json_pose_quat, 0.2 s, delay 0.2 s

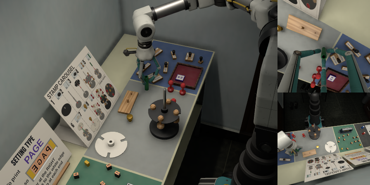R 559 -249 57, 0 0 -100, -2 -100 0, 24, tips 0 -18 200, 16 9 199, -16 9 199. Base. Camera 74 830 1140, 31 -64 -70, -92 -40 -4
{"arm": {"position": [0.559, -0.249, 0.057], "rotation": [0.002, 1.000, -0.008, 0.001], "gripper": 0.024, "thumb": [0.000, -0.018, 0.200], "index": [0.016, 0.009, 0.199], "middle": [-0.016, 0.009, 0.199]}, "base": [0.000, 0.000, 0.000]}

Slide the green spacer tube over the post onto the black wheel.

{"arm": {"position": [0.560, -0.249, 0.058], "rotation": [0.001, 1.000, -0.013, 0.000], "gripper": 0.000, "thumb": [0.000, -0.004, 0.196], "index": [0.000, 0.000, 0.195], "middle": [0.000, 0.000, 0.195]}}
